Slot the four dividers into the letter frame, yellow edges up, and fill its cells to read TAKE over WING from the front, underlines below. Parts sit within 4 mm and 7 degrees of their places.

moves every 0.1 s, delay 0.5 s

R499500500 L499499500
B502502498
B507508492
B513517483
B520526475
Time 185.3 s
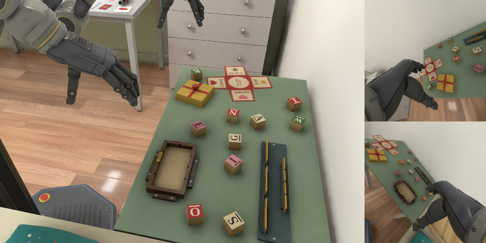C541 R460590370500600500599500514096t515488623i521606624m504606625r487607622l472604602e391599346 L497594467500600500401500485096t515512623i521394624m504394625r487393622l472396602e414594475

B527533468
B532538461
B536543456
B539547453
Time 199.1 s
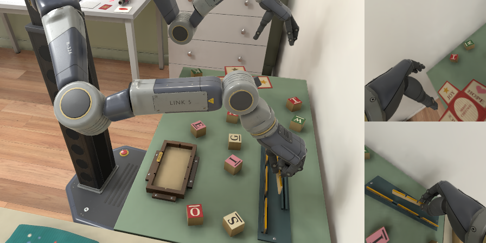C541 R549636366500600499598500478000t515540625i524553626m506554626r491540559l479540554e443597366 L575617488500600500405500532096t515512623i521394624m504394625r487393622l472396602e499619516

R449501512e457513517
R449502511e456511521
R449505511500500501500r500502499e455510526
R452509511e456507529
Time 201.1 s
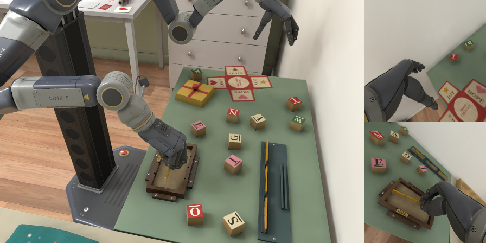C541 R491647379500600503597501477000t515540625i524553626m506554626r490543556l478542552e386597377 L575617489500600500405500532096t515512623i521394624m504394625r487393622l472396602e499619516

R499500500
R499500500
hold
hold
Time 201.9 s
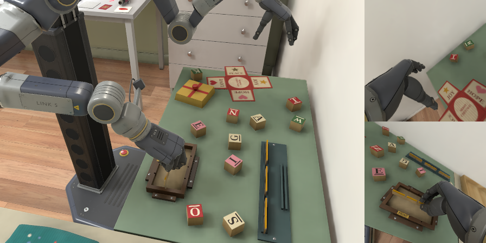C541 R491647379504598517597500475000t515540625i524553626m506554626r490543556l478542552e385589373 L575617488500600500405500532096t515512623i521394624m504394625r487393622l472396602e499619516

R500501501500502503500
R500500501500503501500
R500501501500503500500
hold
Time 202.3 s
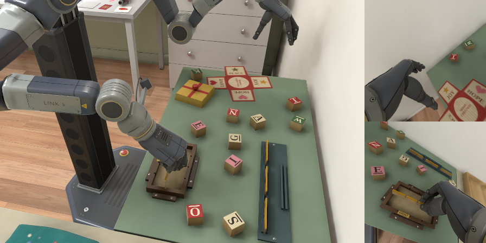C541 R491648379495598518596509474000t515540625i524553626m506554626r490543556l478542552e389589370 L575617489500600500405500532096t515512623i521394624m504394625r487393622l472396602e499619516

R499501502500500498500
R498501502500499496500
R498501503500498497500
R499501503501498499500
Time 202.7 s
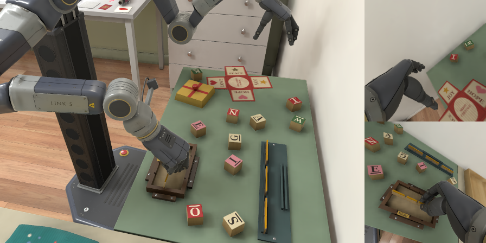C541 R491649379492598519594514470000t515540625i524553626m507554626r490543556l478542552e393589368 L575617488500600500405500532096t515512623i521394624m504394625r487393622l472396602e499619516

R501501501501498499500e503495495
R503501500501497499500e504495494
R503501500500497499500e504499497
R502500501500497498500
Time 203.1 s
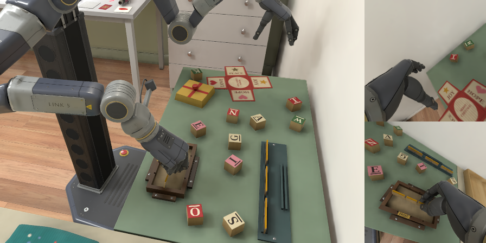C541 R491649379495598519595511471000t515540625i524553626m507554625r490543556l478542552e391590369 L575617488500600500405500532096t515512623i521394624m504394625r487393622l472396602e499619516

R500500501500498495500
R497500501499500492500e487498507
R495501501499502492500e485496507
R495501500499502493500e487496507
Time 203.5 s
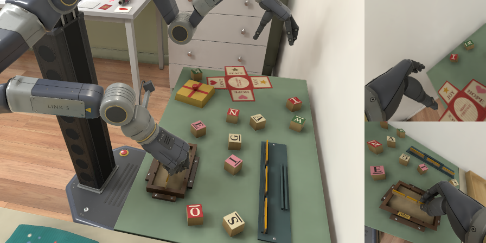C541 R492650379495598520596509475000t515540625i524553626m507554625r490543556l478542552e391589368 L575617488500600500405500532096t515512623i521394624m504394625r487393622l472396602e499619516

R497501500e492495502
R498501501500501498500e499493497
R499501501e501496497
R499500501500500500500e501500499
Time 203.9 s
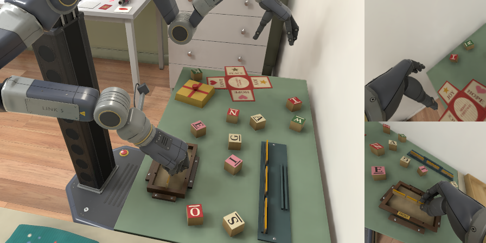C541 R492650379505598519597500476000t515539625i524553626m506553625r490543556l478542552e387588371 L575617488500600500405500532096t515512623i521394624m504394625r487393622l472396602e499619516

hold
hold
R501501502e503498497 L499499501
R501503502t501507498i499497499m500497499e505496495 L498499501
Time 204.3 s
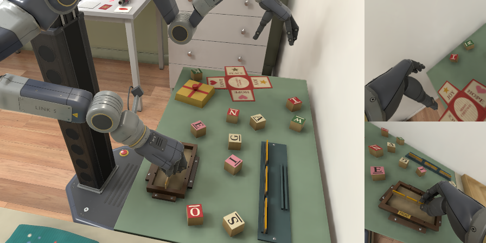C541 R491651379509598518597496474000t515539625i524553626m506553625r490543556l478542552e385586371 L575617488500600500405500532096t515512623i521394624m504394625r487393622l472396602e499619516

Rt500502500i500499500m500499500e503498497
Rt500499500i500501500m500501500
R500499502t500498500i500502500m500502500
Rt500497499i500504499m500503499
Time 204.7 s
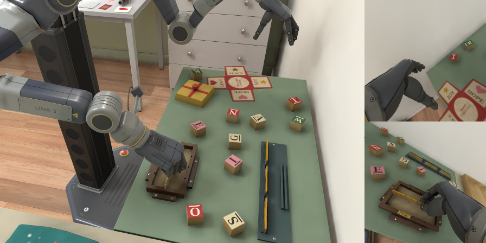C541 R492651379509598519597496474000t515539625i524553626m506553625r490543556l478542552e385585370 L575617488500600500405500532096t515512623i521394624m504394625r487393622l472396602e499619516

Rt500496500i500505500m500504500
Rt500494500i500508500m500506500r500498503l500498503
Ri500506500m500505500r500497504l500499503
Rr500498507l501498505
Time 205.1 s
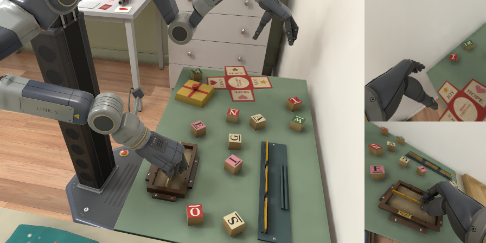C541 R492652380509598519597496474001t515538625i524554626m507555626r490543556l478542552e386585370 L574617488500600500405500532096t515512623i521394624m504394625r487393622l472396602e499619516

Ri500501500l500500503
R499499501r500500504l500500503
R499494501l500500502e501492495
R500487501r500500502e503485491
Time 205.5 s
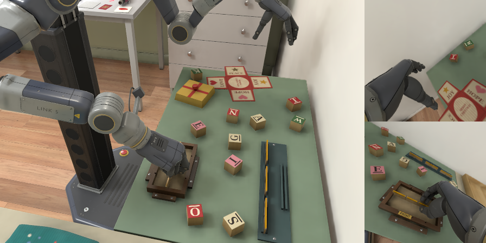C541 R492652380509598519597496474014t515532625i524562625m507561625r490541559l478540554e386585370 L574617488500600500405500532096t515512623i521394624m504394625r487393622l472396602e499619516

R502478500e505479488
R507472499498500501500l500499501e510480486
R521473497497499502500r500500501e523488482
R535478494497499502500e537495479
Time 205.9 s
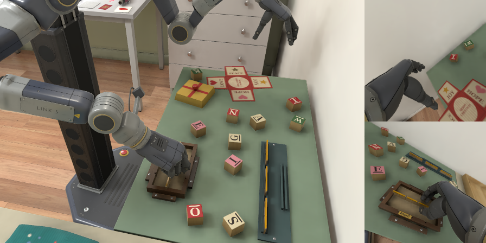C541 R492652380509598519597496474016t515531625i524563625m507562625r490540564l478540557e386585370 L574617488500600500405500532096t515512623i521394624m504394625r487393622l472396602e499619516

R543487492496499501500l501500501e545506483
R546494491496500501500e548510487
R547498491496500501500
R547499492495499501500
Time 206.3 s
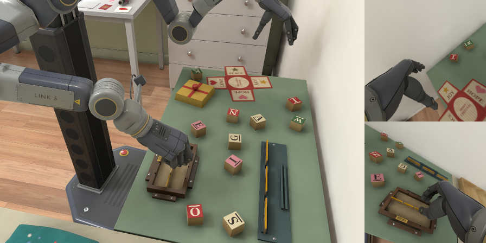C541 R496641379507598516597497475016t515531625i524563625m507562625r490540566l478539559e391576363 L574617489500600500405500532096t515512623i521394624m504394625r487393622l472396602e499619516

R546499492495499501500
R546499491496500501500e551494498
R546502491496500501500e549492501
R544504491495499501500
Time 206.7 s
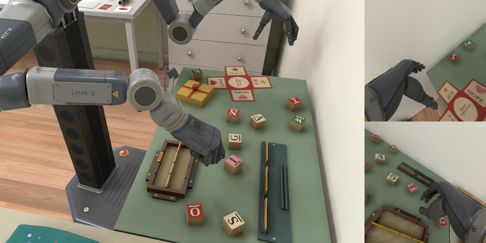C541 R514637375505599512597498476016t515531625i524563625m507562625r490540566l479539560e406578357 L575617488500600500405500532096t515512623i521394624m504394625r487393622l472396602e499619516

R535511493496499501500
R524517495497500500500
R512517498498500500500
R503513499498500500500
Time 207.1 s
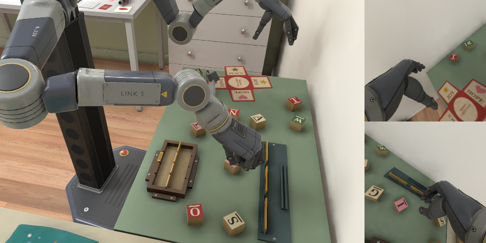C541 R535638370502600506597499477016t515531625i524563625m507562625r490540566l479539560e429577354 L575617488500600500405500532096t515512623i521394624m504394625r487393622l472396602e499619516

R499507500
R499502501
hold
hold
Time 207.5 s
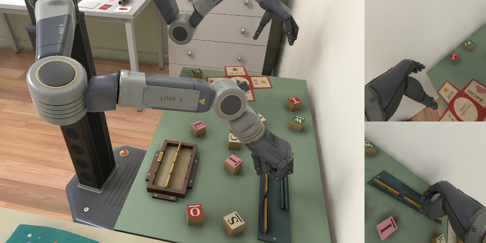C541 R549643367500600502598500478016t515531625i524563625m507562625r490540566l479539560e445578357 L575617489500600500405500532096t515512623i521394624m504394625r487393622l472396602e499619516

hold
hold
R499498500
hold
hold
